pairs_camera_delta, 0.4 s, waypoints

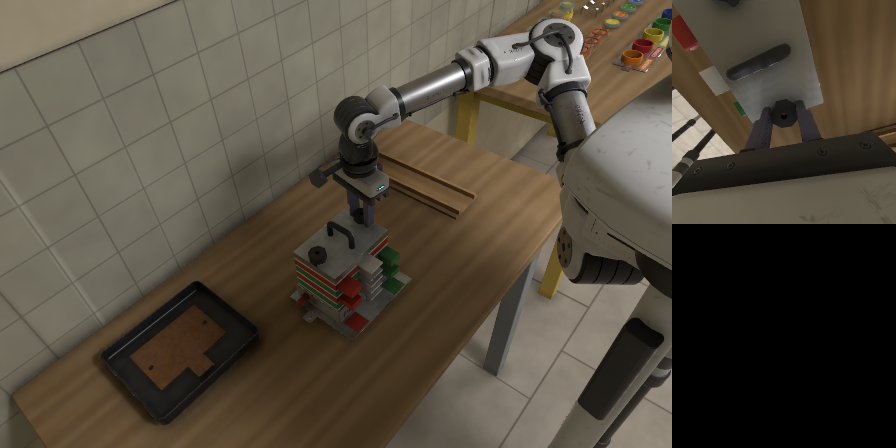R 52 -18 1005, 7 71 70, -64 -51 58, 32. Base. Camera 856, -7 -71 -70

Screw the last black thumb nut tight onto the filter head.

position x=-1 y=-2 z=-1 rotation rx=+0.0 ry=-0.1 rz=-0.1 grip=+15 | base forward=+0 left=+0 turn_left=+0.0
